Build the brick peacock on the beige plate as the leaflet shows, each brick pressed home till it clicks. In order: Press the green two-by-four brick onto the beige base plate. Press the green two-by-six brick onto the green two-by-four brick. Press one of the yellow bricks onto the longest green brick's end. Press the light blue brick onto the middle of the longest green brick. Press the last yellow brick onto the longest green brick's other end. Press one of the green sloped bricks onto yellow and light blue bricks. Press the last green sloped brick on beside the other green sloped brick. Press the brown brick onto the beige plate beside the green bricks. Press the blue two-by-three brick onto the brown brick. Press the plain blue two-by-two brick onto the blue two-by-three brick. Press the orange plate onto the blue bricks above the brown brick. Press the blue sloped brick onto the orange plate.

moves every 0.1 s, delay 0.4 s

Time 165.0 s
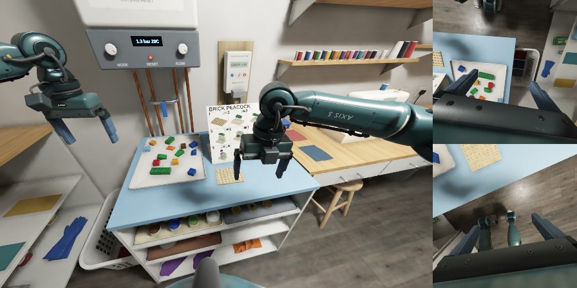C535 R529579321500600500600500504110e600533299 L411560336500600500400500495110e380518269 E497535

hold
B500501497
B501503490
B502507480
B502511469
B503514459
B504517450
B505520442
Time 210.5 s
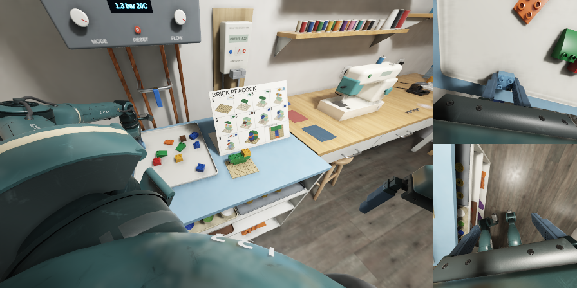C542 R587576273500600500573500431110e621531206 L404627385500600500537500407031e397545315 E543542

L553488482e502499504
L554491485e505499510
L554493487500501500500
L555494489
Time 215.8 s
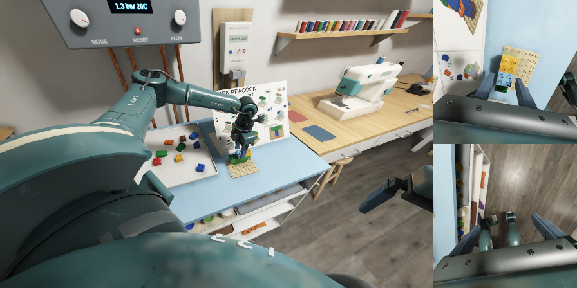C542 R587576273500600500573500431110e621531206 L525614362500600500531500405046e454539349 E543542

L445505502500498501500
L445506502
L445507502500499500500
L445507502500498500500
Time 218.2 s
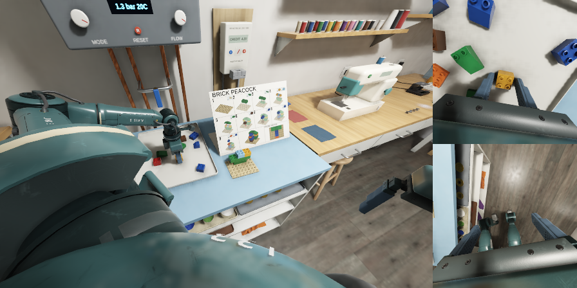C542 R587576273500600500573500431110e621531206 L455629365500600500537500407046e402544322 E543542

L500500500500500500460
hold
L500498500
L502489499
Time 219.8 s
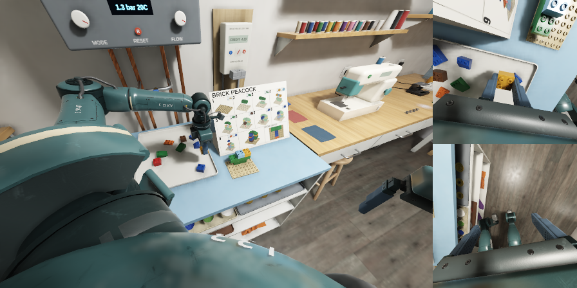C542 R587577273500600500573500431110e621531206 L489612362499600500534500406030e418541336 E543542

L530509497
L516510498
L505509500
L500505501
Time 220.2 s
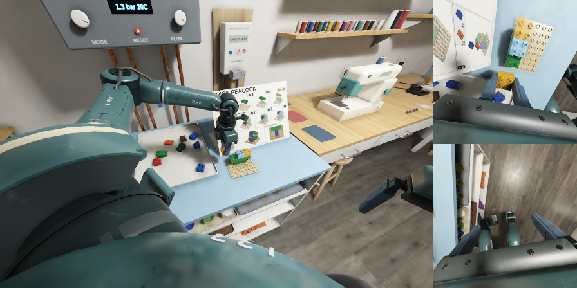C542 R587576273500600500573500431110e621530206 L511612360499600500531500405030e438538346 E543542

hold
hold
hold
hold
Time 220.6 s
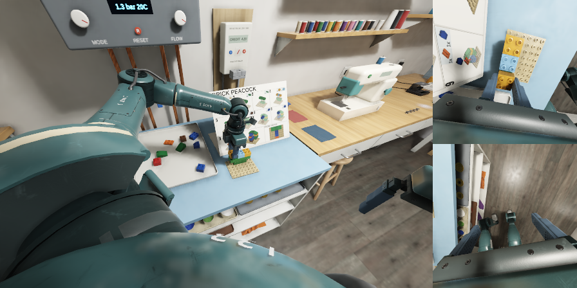C542 R587576273500600500573500431110e621530206 L517616359500600500530500405030e446539348 E543542

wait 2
L502502501
L504504501
L503505501
L502506500
L500509500
L500511500
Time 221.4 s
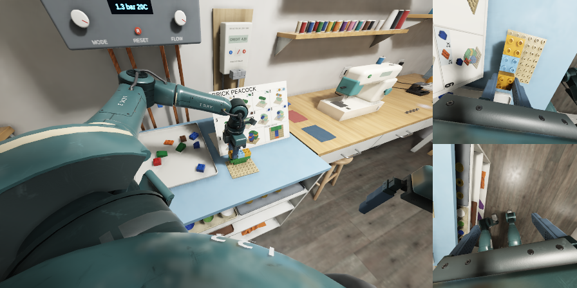C542 R587576273500600500573500431110e621530206 L517616360500600500530500405030e446540348 E543542

L500512500
hold
L499507500
L499503500
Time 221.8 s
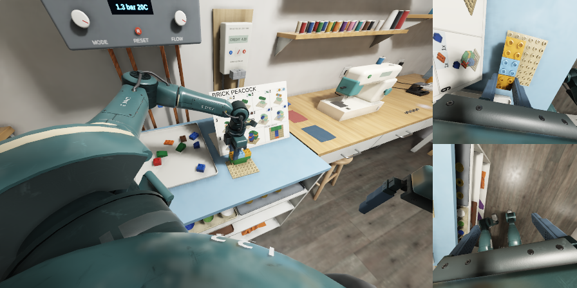C542 R587576273500600501573500431110e621530206 L518619360500600500530500405030e448541349 E543542

L499502500
hold
hold
hold
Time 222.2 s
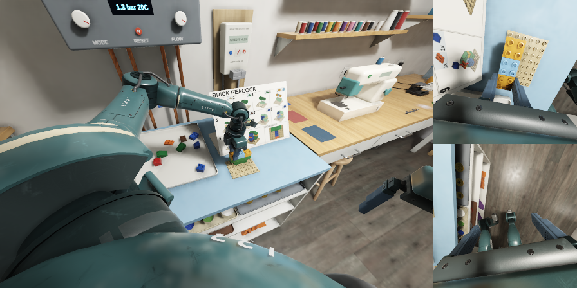C542 R587577273500600501573500431110e621530206 L518619360500600500530500405030e448541349 E543542

L500502500500500500516
hold
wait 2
L500497500
L500488500
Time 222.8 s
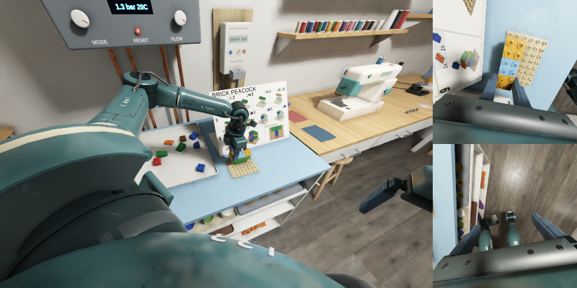C542 R587576273500600500573500431110e621530206 L518619360500600500530500405031e448541349 E543542

L498477500
L489468499500497500500
L478466498500493500500
L464474505500488500500
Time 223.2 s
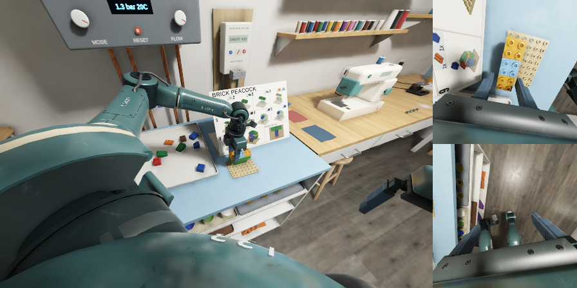C542 R587576273500600500573500431110e621530206 L518619360500600500530500405046e448541348 E543542

L455485512500484500500e458496485
L450494518499482500500
L450497520499482500500
L450500521500482501500
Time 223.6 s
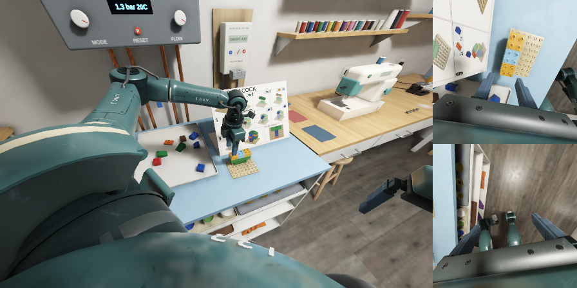C542 R587576273500600500573500431110e621530206 L514607359500600501535500406046e441537347 E543542

L451503521500482501500
L450506522500482500500
L450509522500483500500
L452512522500483500500
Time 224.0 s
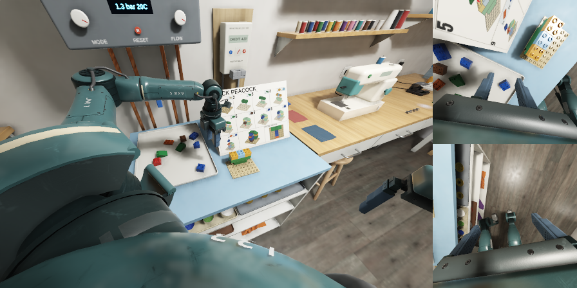C542 R587576273500600500573500431110e621530206 L493603366500600500557500418046e424538340 E543542

L455517521500484501500
L461523518500487501500
L468529515501491500500
L482529509501496500500
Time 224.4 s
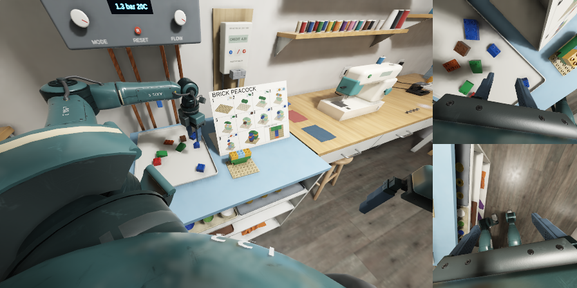C542 R587576273500600500573500431110e621530206 L473605375501600500576499435046e412541332 E543542

L493524503
L500514501
L500506500500500500500
hold
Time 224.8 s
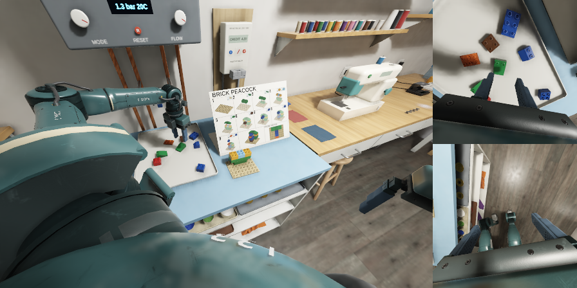C542 R587576273500600500573500431110e621530206 L456614383500600500587500451046e407542328 E543542

hold
L501500500
hold
hold
